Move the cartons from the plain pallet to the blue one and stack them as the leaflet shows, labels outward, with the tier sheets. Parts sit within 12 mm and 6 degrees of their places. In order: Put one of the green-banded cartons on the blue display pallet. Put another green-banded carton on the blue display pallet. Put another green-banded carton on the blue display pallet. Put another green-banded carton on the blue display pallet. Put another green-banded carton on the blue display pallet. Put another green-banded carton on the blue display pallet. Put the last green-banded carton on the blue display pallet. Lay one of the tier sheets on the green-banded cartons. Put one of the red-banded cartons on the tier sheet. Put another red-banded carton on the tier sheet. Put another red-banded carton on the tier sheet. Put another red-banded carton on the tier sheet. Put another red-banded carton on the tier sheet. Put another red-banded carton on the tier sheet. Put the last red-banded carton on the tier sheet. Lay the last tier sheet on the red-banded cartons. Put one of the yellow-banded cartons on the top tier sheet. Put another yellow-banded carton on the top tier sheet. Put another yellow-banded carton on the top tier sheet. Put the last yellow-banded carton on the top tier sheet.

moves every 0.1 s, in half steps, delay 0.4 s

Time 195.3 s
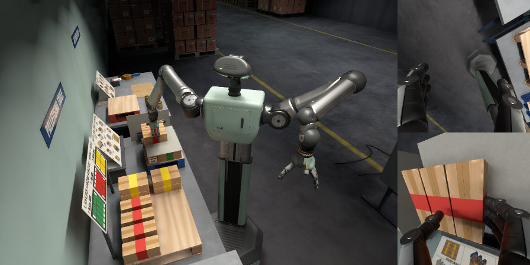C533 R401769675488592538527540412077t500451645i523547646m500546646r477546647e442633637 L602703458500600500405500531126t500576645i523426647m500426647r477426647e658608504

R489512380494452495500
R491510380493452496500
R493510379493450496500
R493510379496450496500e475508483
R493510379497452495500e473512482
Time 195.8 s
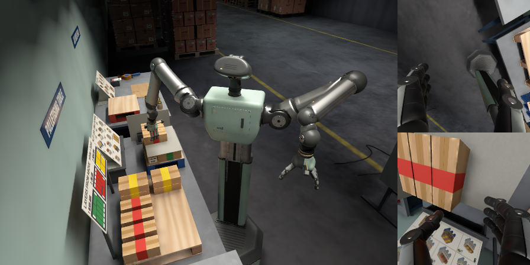C533 R397764646478593528559536428078t500451645i523547646m500547646r477547646e431623624 L602703457500600500405500531126t500576645i523426647m500426647r477426647e658608504

R493510379497452495500e470516479
R494512377497450495500e467520476
R496510378497452495500e464522474
R497510380498452493500e464528474
R498510375498450493500e461534471
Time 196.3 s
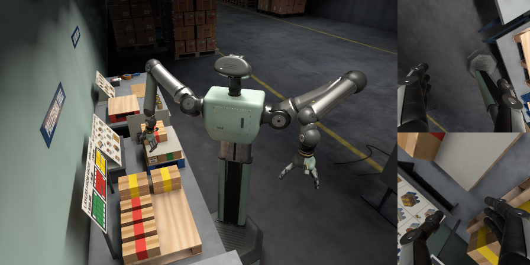C533 R395767612473596512587530461078t500451645i523547646m500547647r477547646e424625618 L602703458500600500405500531126t500576645i523426647m500426647r477426647e658608504

R501510378500452494500e461538471
R503510377500452494500e460544467
R504510375500450494500e460552464
R504508375502450494500e458558457
R505508376502452494500e459564453
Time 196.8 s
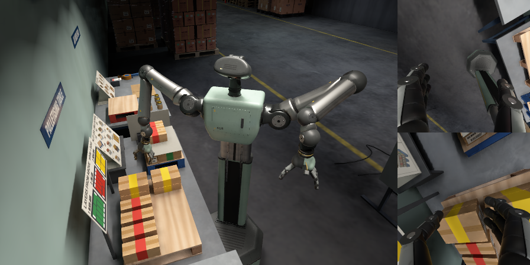C533 R394770581476597500597524500078t500451645i523547646m500547647r477547646e416631612 L602703458500600500405500531126t500576645i523426647m500426647r477426647e658608504

R508510379502452494500e461570447
R510510378501452496500e465572443
R512510377503452497500e469578435
R514512376504452496500
R515514374504450496500
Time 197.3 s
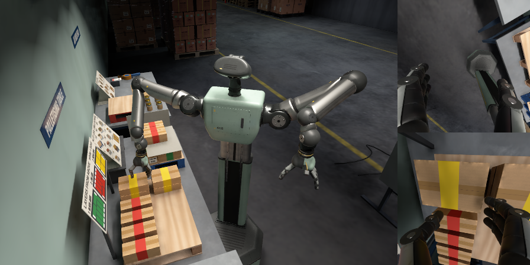C533 R395774543485598492586517549078t500451645i523547646m500547647r477547646e403649599 L602703457500600500405500531126t500576645i523426647m500426647r477426647e658608504

R517514376505452497500
R518512377506452500500
R521512377504452498500e503564385
R522514378506452500500
R524512377506452500500
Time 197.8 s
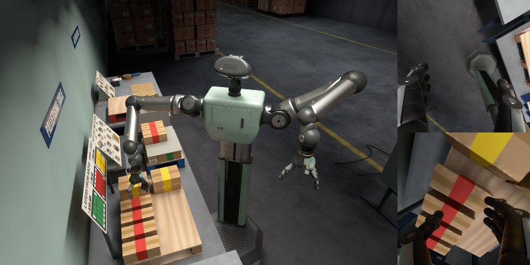C533 R398777512493599490559512580078t500451645i523547646m500547647r477547646e397667583 L602703458500600500405500531126t500576645i523426647m500426647r477426647e658608504

R528514378506452500500
R528512381504454501500
R529512386504456501500
R526512392506458502500
R522508415503466503500
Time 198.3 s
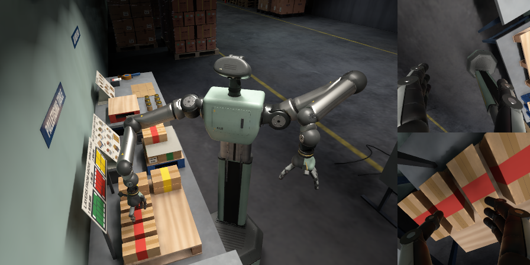C533 R403781478499600494517506598078t500451645i523547646m500547647r477547646e399685551 L602703457500600500405500531126t500576645i523426647m500426647r477426647e659608504

R519506437500474503500
R508504467500486503500
hold
hold
hold
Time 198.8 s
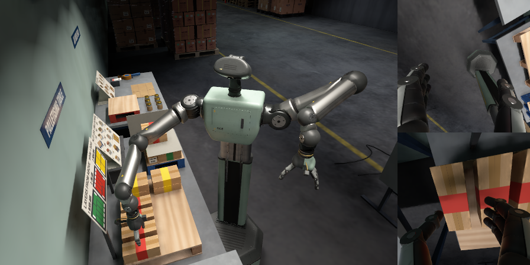C533 R411785447501600499475501597078t500451645i523547646m500547647r477547646e416689515 L603703457500600500405500531126t500576645i523426647m500426647r477426647e659608505

hold
hold
R499524504500502500500
R498552506500504500500
R499564507
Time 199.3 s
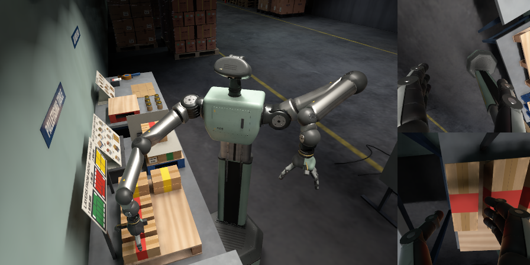C533 R412785444500600499471501596078t500451645i523547646m500547647r477547646e418689513 L602703458500600500405500531126t500576645i523426647m500426647r477426647e659608505

R500558503
R500546503
R500530503
R502516504
hold
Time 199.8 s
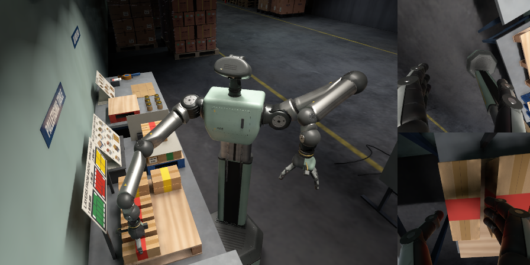C533 R411796444500600500473500596078t500451645i523547646m500547646r477547646e423695510 L602703457500600500405500531126t500576645i523426647m500426647r477426647e659608505

hold
hold
hold
Rt500502500i500498500m500498500r500498500
Rt500505500i500495500m500495500r500495500
